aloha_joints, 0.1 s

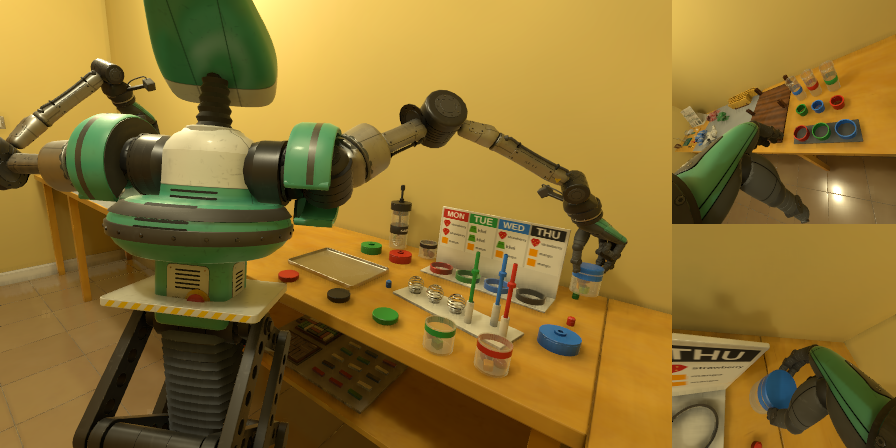R joints -43 138 -70 69 -114 -30 -39, 260 -836 125, 0 0 -100, 31 -95 0, 52, tips 15 14 124, 23 80 125, 6 80 124, -10 42 56, -22 42 51. L joints -6 82 59 123 90 -99 26, 378 381 340, 0 0 -100, -100 0 0, 96, tips 15 12 123, 21 -106 124, 4 -106 125, -13 -107 122, -28 -104 102. Torso joints 232. Base. Camera -597 -325 408, 96 12 -25, 14 -99 5
[-0.111, 1.438, 1.028, 2.140, 1.570, -1.723, 0.459, 1.00, 0.015, 0.012, 0.123, 0.021, -0.106, 0.124, 0.004, -0.106, 0.125, -0.013, -0.107, 0.122, -0.028, -0.104, 0.102, -0.752, 2.415, -1.225, 1.209, -1.984, -0.532, -0.684, 0.54, 0.015, 0.014, 0.124, 0.023, 0.080, 0.125, 0.006, 0.080, 0.124, -0.010, 0.042, 0.056, -0.022, 0.042, 0.051, 0.232, 0.000, 0.000, 0.000]

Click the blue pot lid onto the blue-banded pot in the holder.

[-0.112, 1.440, 1.028, 2.140, 1.570, -1.722, 0.461, 1.00, 0.015, 0.012, 0.123, 0.021, -0.106, 0.124, 0.004, -0.106, 0.125, -0.013, -0.107, 0.122, -0.028, -0.104, 0.102, -0.713, 2.480, -1.305, 1.289, -1.987, -0.555, -0.639, 0.38, 0.018, 0.048, 0.116, 0.022, 0.062, 0.122, 0.006, 0.063, 0.120, -0.010, 0.042, 0.056, -0.021, 0.042, 0.051, 0.232, 0.000, 0.000, 0.000]
